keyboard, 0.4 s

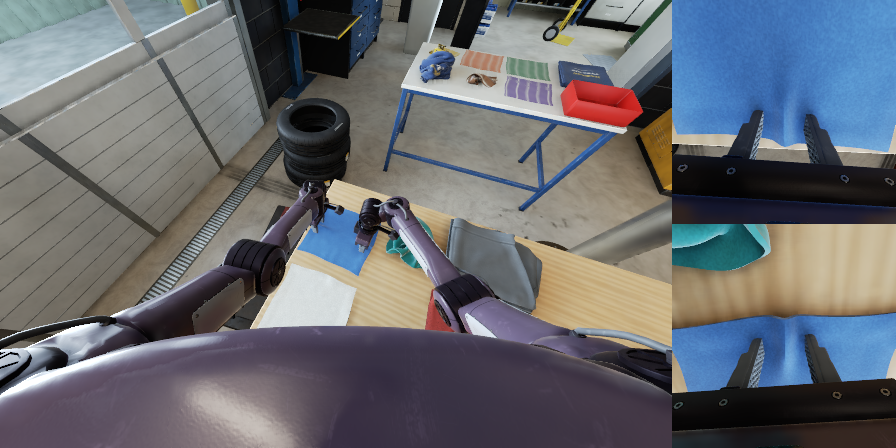R 106 765 388, 0 100 0, -42 0 -91, 43. L -69 765 472, 0 100 1, -42 0 -91, 43. Base. Head 0 58. Camera 1580, 0 85 53, 100 0 0

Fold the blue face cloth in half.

R> x6 L> x6
